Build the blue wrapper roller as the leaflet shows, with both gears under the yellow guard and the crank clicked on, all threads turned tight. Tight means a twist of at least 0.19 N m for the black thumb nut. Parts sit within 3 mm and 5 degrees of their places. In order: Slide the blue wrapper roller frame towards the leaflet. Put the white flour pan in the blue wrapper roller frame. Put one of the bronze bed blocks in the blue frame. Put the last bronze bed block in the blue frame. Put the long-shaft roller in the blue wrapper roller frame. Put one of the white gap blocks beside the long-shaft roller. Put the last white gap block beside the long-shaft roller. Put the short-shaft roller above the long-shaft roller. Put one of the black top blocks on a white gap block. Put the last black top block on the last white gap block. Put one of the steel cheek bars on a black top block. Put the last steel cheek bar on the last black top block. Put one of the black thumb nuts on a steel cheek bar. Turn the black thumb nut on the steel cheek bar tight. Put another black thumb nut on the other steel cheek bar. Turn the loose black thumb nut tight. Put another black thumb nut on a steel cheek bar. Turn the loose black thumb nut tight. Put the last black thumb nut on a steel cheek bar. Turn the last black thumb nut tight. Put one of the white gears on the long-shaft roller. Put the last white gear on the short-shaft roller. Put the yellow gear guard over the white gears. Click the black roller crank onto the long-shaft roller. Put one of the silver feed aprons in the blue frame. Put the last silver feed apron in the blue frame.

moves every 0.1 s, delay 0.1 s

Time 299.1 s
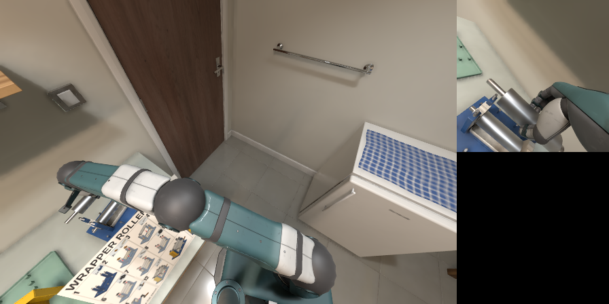C554 R362651302498600500405498531033t515524624i521572625m504572625e474581270

R501497500t503543481i499471490
hold
hold
hold
R500508498
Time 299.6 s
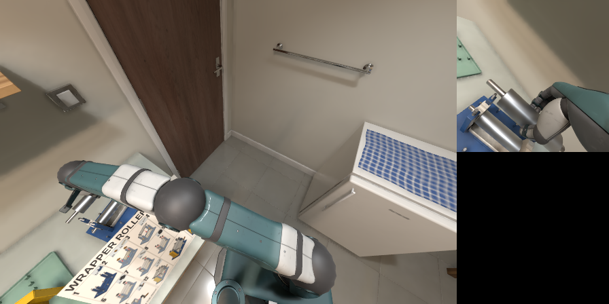C554 R362651302498600500405498532033t514524624i520572625m504572625e474580270

R499518496500499500500
R499523495
R499519497501499500500
R500509498
R501502499
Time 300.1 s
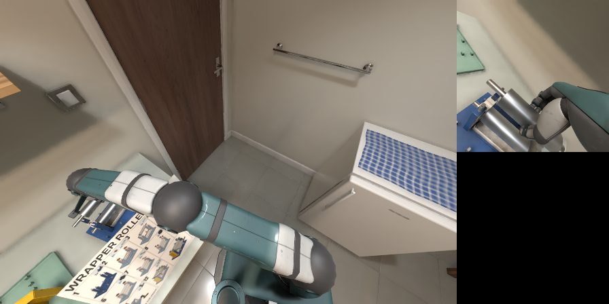C554 R361660300498600500405498530033t514524624i520572625m504572625e472584270

R501498500500500500500
hold
R501497500
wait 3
R500505499
R500513498
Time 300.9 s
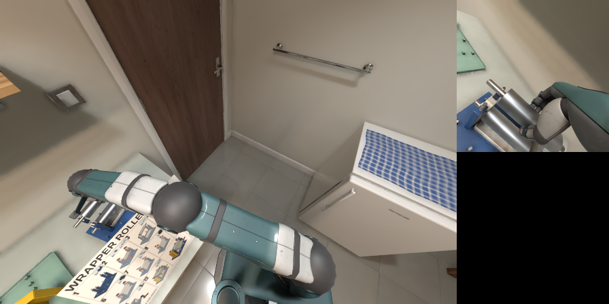C554 R361661300498600500405498530033t514524624i520572625m504572625e472584270

R500518499
R501517500
R501510500
R501502500
hold
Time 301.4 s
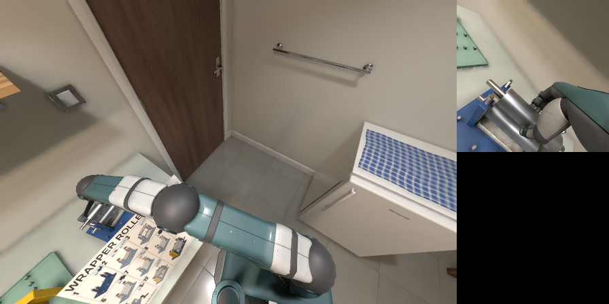C554 R361669300498600500405499530033t514524624i520572625m504572625e471588270

hold
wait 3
R501499500
R501501500
R501503499
R501504499
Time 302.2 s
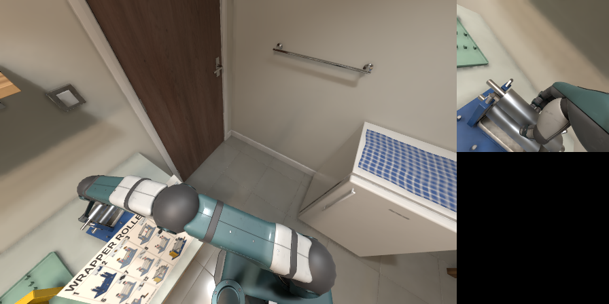C554 R361670300498600500405498530033t514524624i520572625m504572625e470588270

R501504500
R501504500
R501503500
R501503500
R501503500
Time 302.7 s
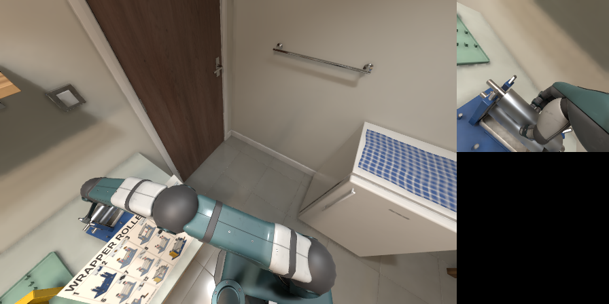C554 R361673299498600500405498530033t514524624i520572625m504572625e470590270

R501504500
R501502500
hold
hold
R500500500
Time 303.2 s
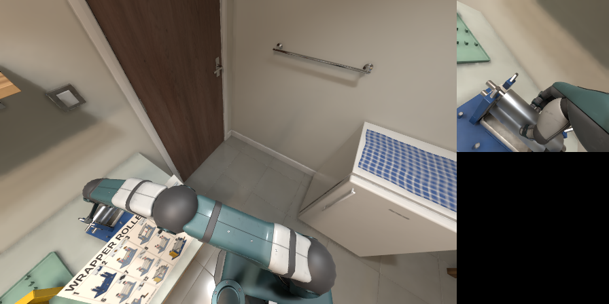C554 R361675300498600500405498530033t514524624i520572625m504572625e469591271

hold
hold
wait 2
R500498500
hold
hold
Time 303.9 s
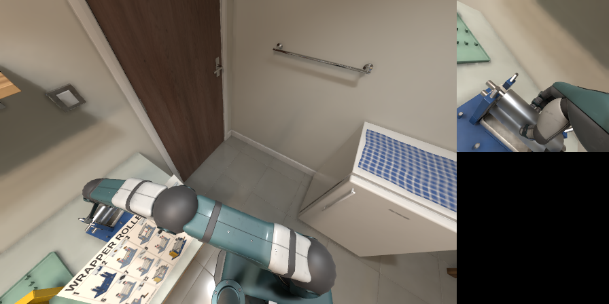C554 R361675300498600500405498530033t514524624i520572625m504572625e469591271

hold
hold
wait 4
R501499500t501523493i501485496m500491497
Rt501500500i500499500m500499500
Rt500498500i500502500m500502500
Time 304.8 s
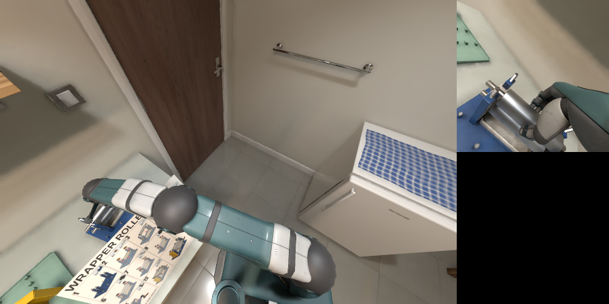C554 R361675300498600500405498530034t514523624i520572625m503572625e469591271

Rt500497500i499504500m500504500
Rt500489499i500510500m500511500
Rt500485499i500514500m500514500
Rt501490500i501508500m501507500
Rt501497500i501501500m501501500
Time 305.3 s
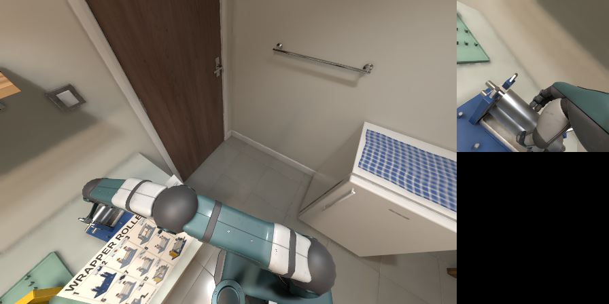C554 R361675300498600500405498530059t515510624i520584626m503585625e469591271

Rt500502500
R500500500t500502500m500498500
hold
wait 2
R500508500500500499500
R500516499499500498500
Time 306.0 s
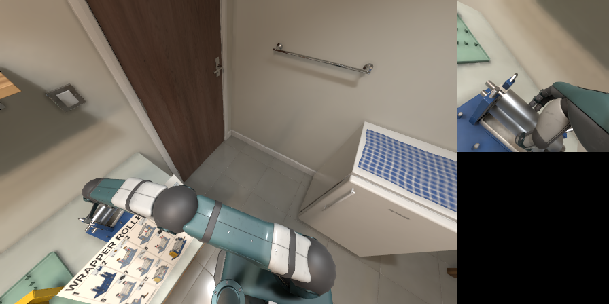C554 R361675300498600500405498530058t515510624i521583626m504583625e469591271

R500520499499500497500
R499517500499500497500
R499516500499500497500
R499515500499500497500
R500510500
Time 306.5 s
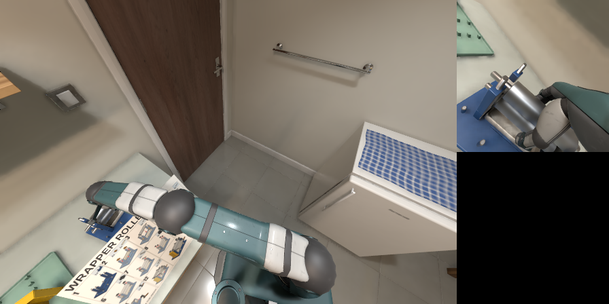C554 R361683299503600498405504530058t515510624i521583626m504583625e467599271

hold
hold
hold
Rt500506500i500494500m500494500
Rt500512500i500488500m500488500
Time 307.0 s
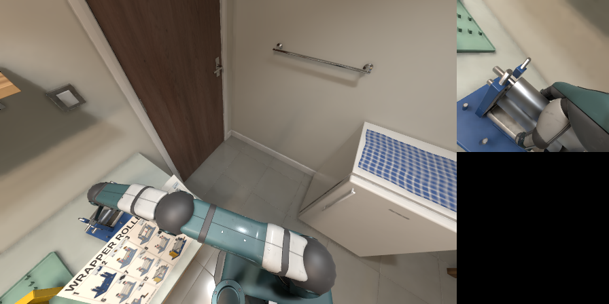C554 R361686299505600498405505530057t515510624i521583626m504583625e466601271

Rt500512500i500488500m500488500
Rt500502500i500499500m500499500
Rt501507499i500496499m500499499
Rt501516496i500489497m500496498
Rt502525493i500482495m500490497
Rt502523494
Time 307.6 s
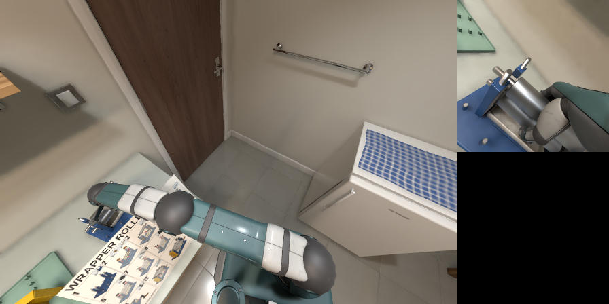C554 R361686299505600498405505530036t515522624i521573625m504574625e466601271

R500499500t502523494i499483496m500491498
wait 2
R501499501
R501499502
hold
R501500503
hold
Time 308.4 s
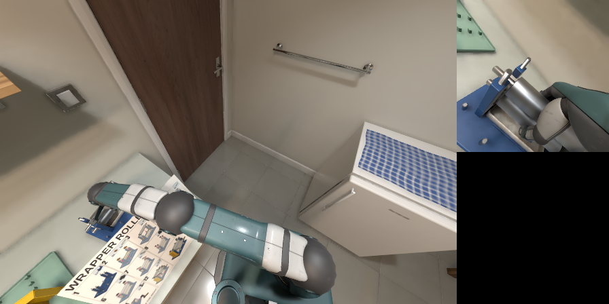C554 R361686300505600498405505530034t516523624i521572625m504572625e466601272

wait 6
R501499501500500500500t500512497i500492498m500496499
Rt500499500i500499500m500499500
Rt500498500i500502500m500502500
Rt500496500i500504500m500504500
R501500501t500490500i500510500m500511500
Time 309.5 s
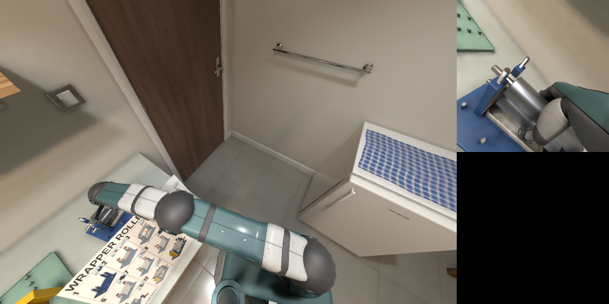C554 R361686300505600498405505530038t516520624i521574625m504574625e466601272

Rt499489500i500511500
Rt499493500i500506500m500506500
hold
hold
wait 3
R500487500
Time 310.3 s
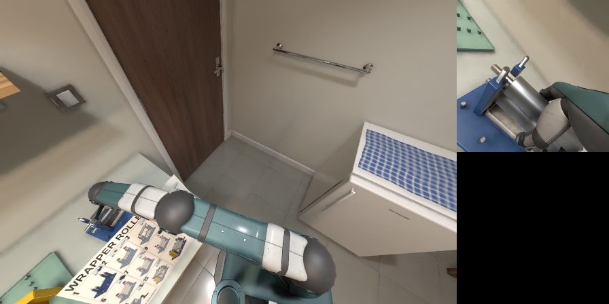C554 R361686300505600498405505530057t515511624i521583625m504583625e466601272

R501474500
R501468500
R502472500
R500483500
R500493500
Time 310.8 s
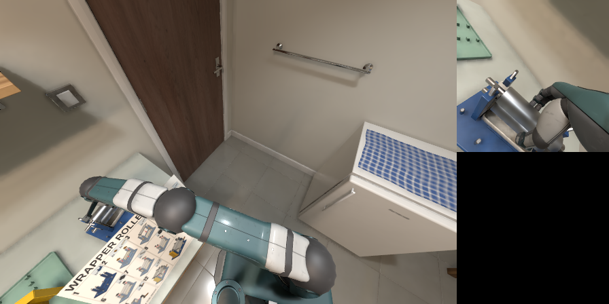C554 R361675300504600498405505530057t515511624i521583625m504583625e468595271

hold
hold
Rt500499500i499501500m500499500
Rt500495501i498507501m500489497
Rt500487501i496515501m501473482
Rt500481499i495518499m502463459
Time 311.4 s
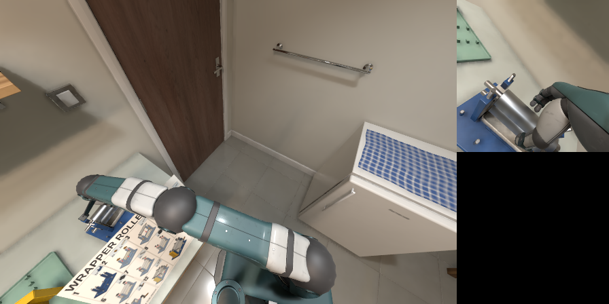C554 R361673300505600498405505530059t515508625i520587626m504577623e468594271

Rt500483498i496515497m502473456
Rm501485467
hold
Rm500499495
hold
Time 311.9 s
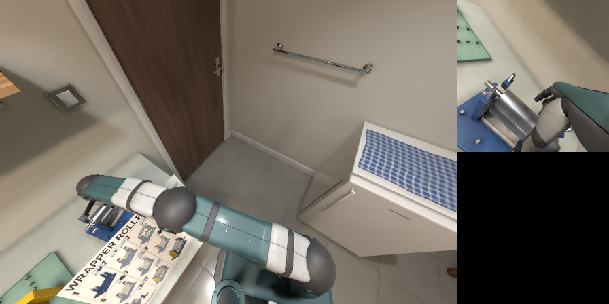C554 R361673300505600498405505530071t515488623i515606624m506544576e468594271

hold
hold
R504487499t501512501i500488502
R511475497t501517502i500482502
R523467493t500515501i500484501
R534469490t500513500i500488500
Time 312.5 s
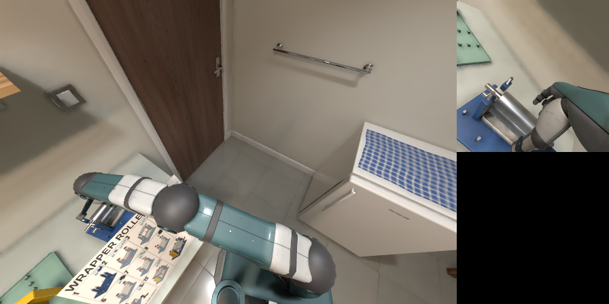C554 R364667300504600498405505530052t516501625i515592626m506543574e470589271

R540469488t500511500i500488500
R540471488t500513500i500487500
R535475490t500511500i500488500
R527480492t500509500i500495500
R516489495t500498500
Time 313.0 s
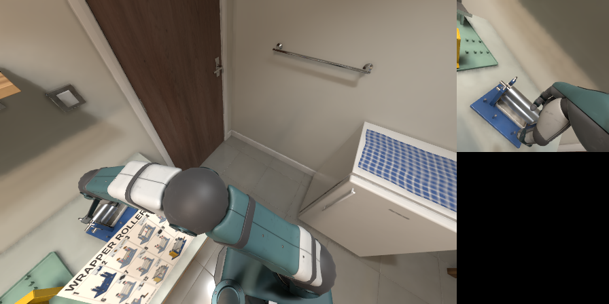C554 R383653294504600499405504530025t515518625i515574625m506543574e485564266

R506496498t500504499i500493499m500500499
Rt500503500i500497500m500501500
Rt500509499i500492499m500500499
Rt500502500i500501500m500500501
hold
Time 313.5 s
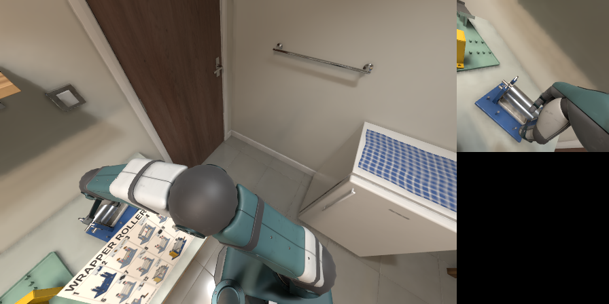C554 R385651293505600498405505530017t515524624i516568625m506543573e488560265

B500500496
B500500485
B500500468
R501499502 B500500452
B500500440
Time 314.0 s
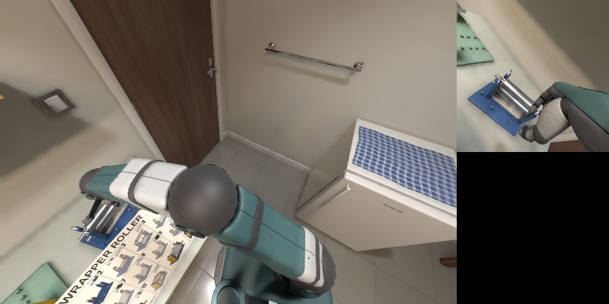C554 R385651294505600498405505530019t515523624i516571625m506543574e488560265

R501500501500501500500 B500500431
B500500428
B500500429
R500499500500500500500 B500500435
B500500445
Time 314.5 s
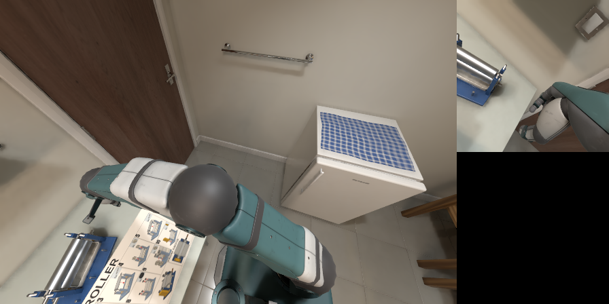C554 R386651294505600498405505531019t515523624i516571625m506543574e487560264

B500500460
R500500499 B500500476
B499500491
R500500498 B495500499
B487500501
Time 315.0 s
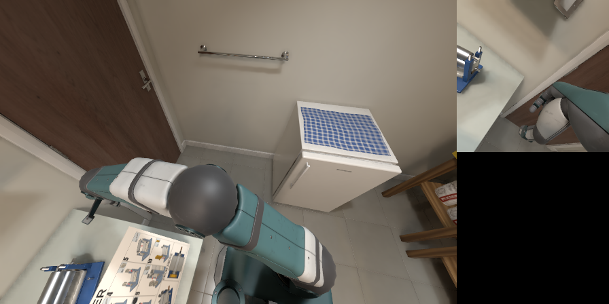C554 R385651293505600498405505531019t515523624i516571625m506543574e488560265

B479500501
B471500501
B464500501
B457500500
B451500500
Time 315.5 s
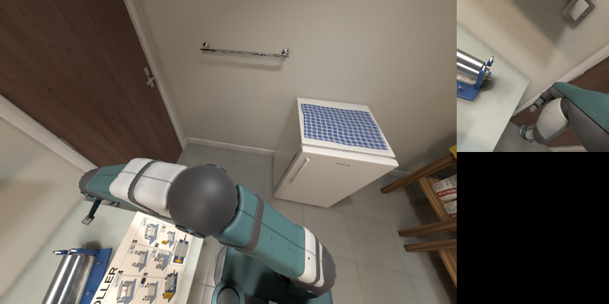C554 R385651293505600498405505531019t515523624i516571625m506543574e489560267

B445500500
B440500500
B435500500
B431500500
B429500500
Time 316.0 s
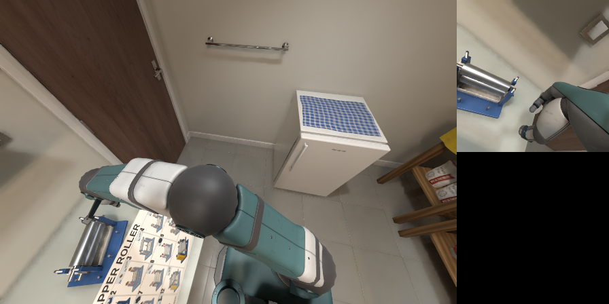C554 R385651293505600498405505531019t515523624i516571625m506543574e489560269

B427500500
B425500500
B425500500
B425500500
B427500500
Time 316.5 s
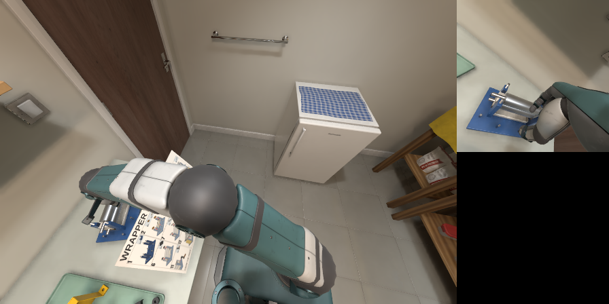C554 R385651293505600498405505531019t515523624i516571625m506543574e489560269

B429500500
B432500500
B436500500
B440500500
B445500500
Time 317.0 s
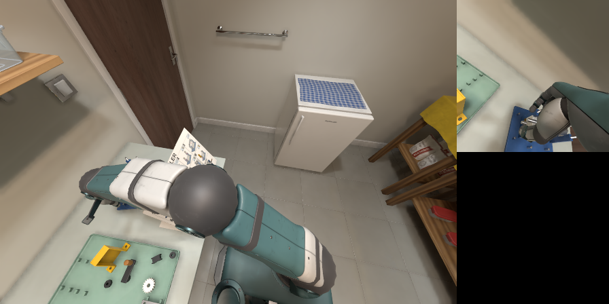C554 R385651294505600498405505531019t515523624i516571625m506543574e489560269

B452500500
B458500500
B465500500
B472500500
B480500500
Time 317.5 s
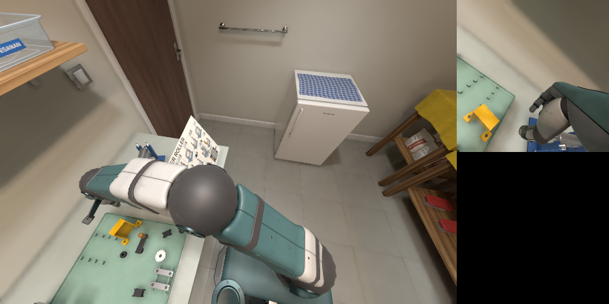C554 R385651294505600498405505531019t515523624i516571625m506543574e489560267

B487500500
hold
hold
hold
R500500500
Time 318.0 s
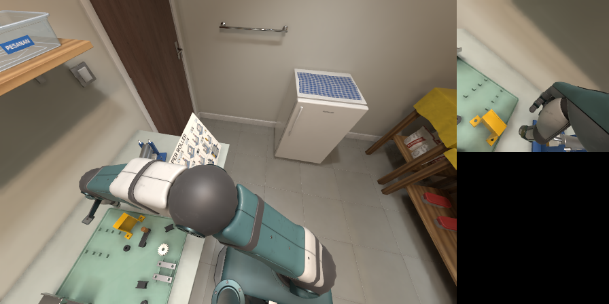C554 R385651293505600498405505531019t515523624i516571625m506543574e488560265

hold
hold
hold
R511507497498505502500
R521514494495510505500
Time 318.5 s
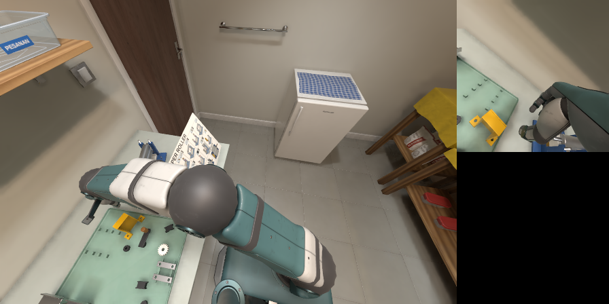C554 R386651293504600498405505531019t515523624i516571625m506543574e488560265

R530519493493513507500
R533521492492514508500
R534524491491515508500
R535524491491515508500
R535524492491515509500
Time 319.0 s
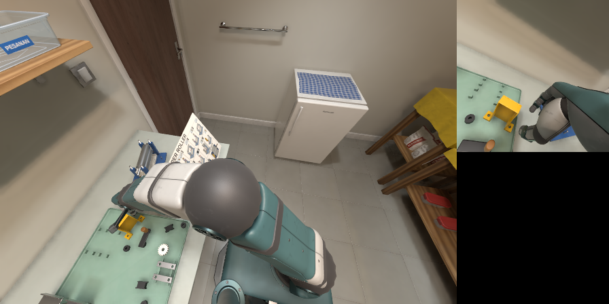C554 R401662289489598485415499553019t515523624i516571625m506543574e495554264

R535524492491515509500
R535524491490515508500
R535524491490514508500
R535525491490514509500
R534527491490513509500
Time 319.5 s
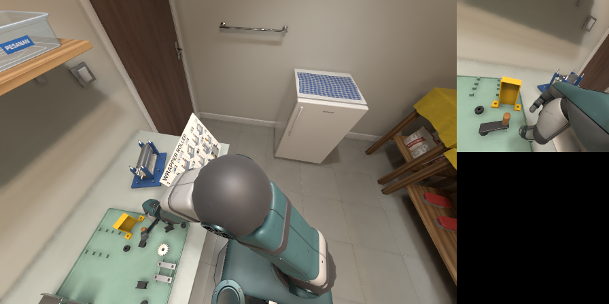C554 R418674284468591474433498574019t515523624i516571625m506543574e498552264

R526531493492510507500
R517535495495506504500
R508535498498503502500
R503530499
R501518500
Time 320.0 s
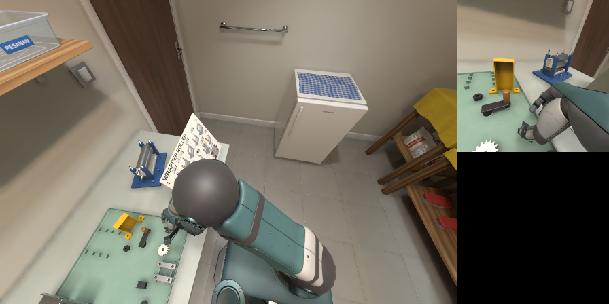C554 R428690281456585470443500582019t515523624i516571625m506543574e489560268

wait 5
R500500500
hold
hold
hold
hold
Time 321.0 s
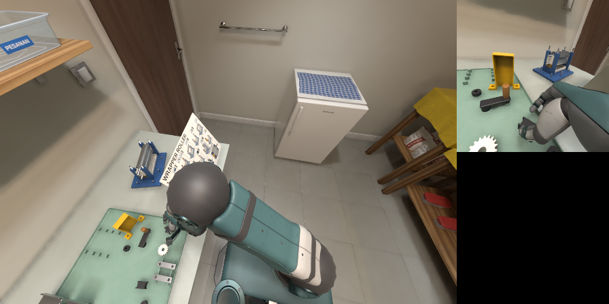C554 R428693281456585470443500582019t515523624i516571625m506543574e485564269

R499500500
hold
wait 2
R501510500500500499500
R502519500500499499500
R501516500501499499500
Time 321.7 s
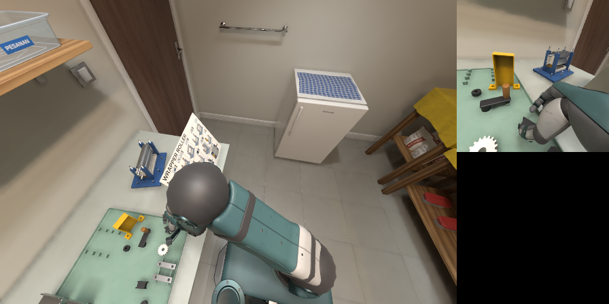C554 R427695281457585470443500582019t515523624i516571625m506543574e484565270

hold
R501500500500500500500
hold
Rt500504500i500497500
hold
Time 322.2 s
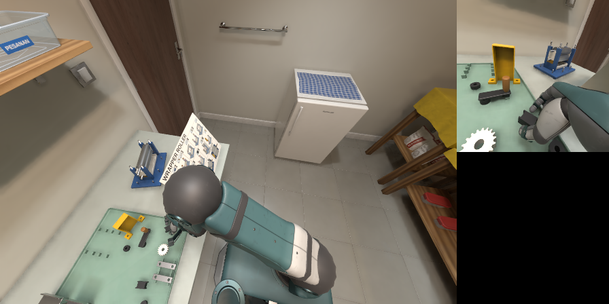C554 R428699281458585470442500582019t515523624i516571625m506543574e482569271

Rt500504500i500497500
Rt500504500i500496500
hold
Rt499503500i499496500
Rt499503500i499496500
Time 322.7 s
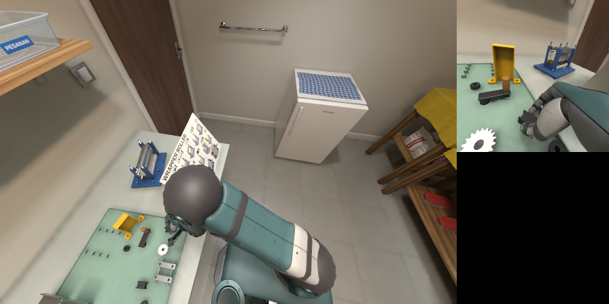C554 R428699281458585470442500582010t516529624i516566625m506543574e482569271

Rt500503500i500496500
Rt501500500i500499500
Rt501504499i501496499m500500499
Rt500507498i501493498m500500497
hold
Rt500508498i501492498m500500497
